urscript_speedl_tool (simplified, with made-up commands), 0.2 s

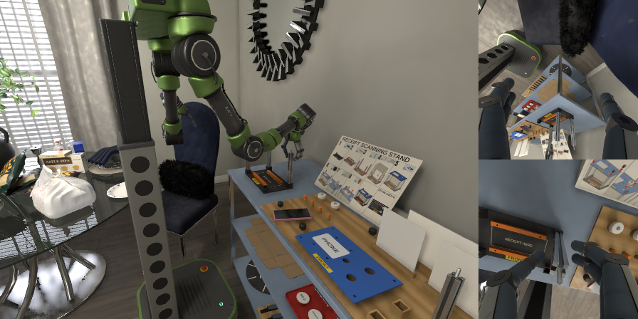R 264 401 1134, 5 100 2, 65 -2 -76, 40, tips 0 -29 145, 12 28 146, -12 28 147. L -351 329 1544, 28 94 -19, 56 0 83, 126, tips 0 75 145, 12 -74 147, -12 -74 147. Base. Camera 582, -1 34 94, 100 2 0

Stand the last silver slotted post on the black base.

right: speedl(in_tool([0.006, 0.002, -0.113, 0.00, 0.04, 0.04]), a=5)
right: rq_move(176)
right: set_thumb([0.000, 0.000, 0.000])
right: set_index([0.000, 0.000, 0.000])
right: set_middle([0.000, 0.000, 0.000])
left: speedl(in_tool([0.000, 0.000, 0.000, 0.00, 0.00, 0.00]), a=5)
left: rq_move(0)
left: set_thumb([0.000, 0.000, 0.000])
left: set_index([0.000, 0.000, 0.000])
left: set_middle([0.000, 0.000, 0.000])
set_base([0.000, 0.000, 0.00])
